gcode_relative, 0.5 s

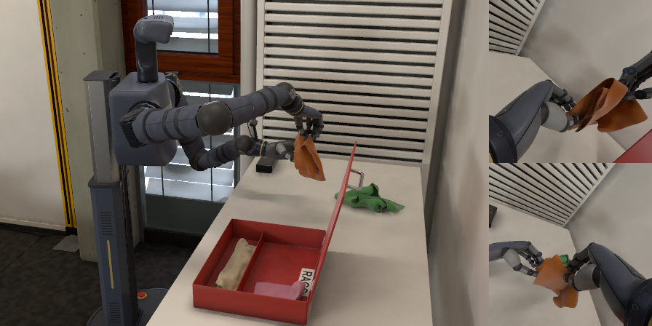R 592 -60 1109, 12 13 -98, 68 72 18, 0, tips 16 41 124, 20 55 125, 4 56 125, -13 50 122, -28 52 109. L 576 -2 1004, 64 -74 -21, -77 -63 -10, 14, tips 15 -31 125, 21 -59 126, 4 -61 126, -12 -60 122, -28 -62 110. Base. Camera 482 -1881 1747, -5 92 -38, 100 6 0

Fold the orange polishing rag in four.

T2 G91 G1 X-3.6 Y-3.9 Z-0.2 A0.0 B0.0 C0.0 S8.0
T2 M100 (thumb) 0.1 -1.5 0.1
T2 M100 (index) 0.0 0.9 0.2
T2 M100 (middle) 0.0 1.2 -1.0
T2 M100 (ring) 0.0 0.8 0.1
T2 M100 (little) 0.0 1.3 0.0
